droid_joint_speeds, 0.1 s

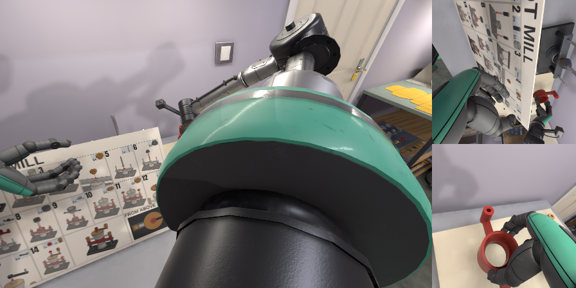R joints 33 108 -68 105 47 -50 127, 315 -653 93, 23 0 -97, -2 -100 0, 64, tips 15 6 124, 23 85 125, 6 85 125, -10 43 56, -22 42 51. L joints 82 -4 -75 66 103 -68 140, 420 -287 283, -27 -95 -17, 1 -18 98, 30, tips 15 -24 124, 21 -69 126, 4 -69 125, -12 -70 122, -28 -72 109. Torso joints 337. Base. Head -73 38. Camera 44 -84 565, 20 -76 -62, -96 -29 4

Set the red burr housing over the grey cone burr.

[0.02, 0.28, 0.15, 0.09, 0.29, 0.44, -0.80, 0.49, 0.000, 0.000, 0.000, 0.000, 0.000, 0.000, 0.000, 0.000, 0.000, 0.000, 0.000, 0.000, 0.000, 0.000, 0.000, 0.00, -0.01, 0.00, -0.01, 0.00, 0.00, 0.00, 0.69, 0.000, 0.000, 0.000, 0.000, 0.000, 0.000, 0.000, 0.000, 0.000, 0.000, 0.000, 0.000, 0.000, 0.000, 0.000, 0.000, 0.000, 0.000, 0.00, 0.00, 0.00]
